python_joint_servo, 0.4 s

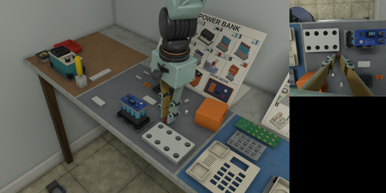R joints 34 43 109 0 28 -114, 634 -415 33, 0 0 -100, 98 -18 0, 22. Torso joints 150. Camera 261 115 643, 52 -57 -64, -73 -69 1
arm.servo_j([0.602, 0.755, 1.908, -0.003, 0.482, -1.993])
arm.gripper.move(0.022)
torso.move(0.150)

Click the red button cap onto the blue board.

arm.servo_j([0.602, 0.763, 1.911, -0.004, 0.468, -1.991])
